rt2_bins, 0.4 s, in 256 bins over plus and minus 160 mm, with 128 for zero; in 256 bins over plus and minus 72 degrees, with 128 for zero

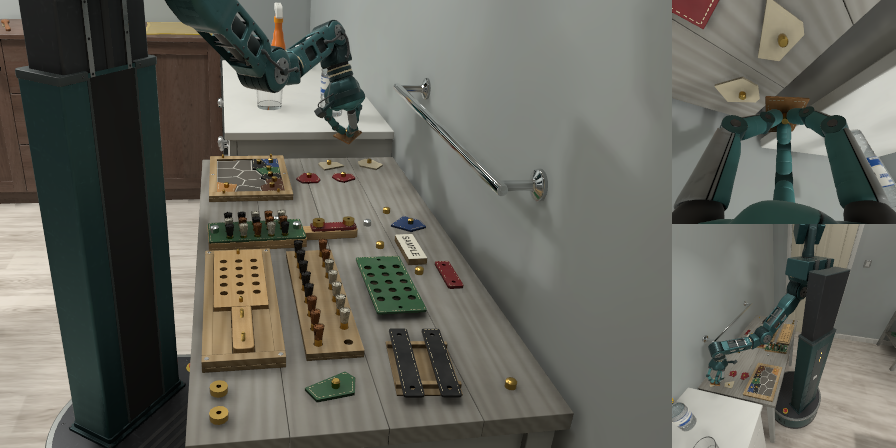R 132 577 87, -7 43 -90, -74 59 34, 8, tips 0 -11 152, 11 7 152, -10 6 152. Base. Camera 821 -853 576, -40 81 -43, 89 46 5

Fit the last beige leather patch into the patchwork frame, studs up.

0 91 125 131 133 160 71 255 128 128 128 128 128 127 128 128 129 128 128 128
